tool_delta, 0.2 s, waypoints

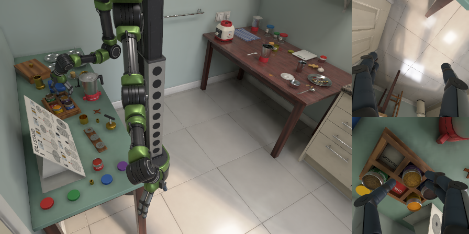R -654 916 1227, 1 100 -1, 100 -2 -9, 59, tips 0 -39 145, 12 37 147, -12 37 147. L -31 885 498, 2 99 -14, 57 11 82, 126, tips 0 75 145, 12 -74 147, -12 -74 147. Base. Camera 1012, 4 66 75, 100 -6 0

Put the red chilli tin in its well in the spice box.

R547491451501501522501t500500500i500501500m500501500 L500500500 B500500500
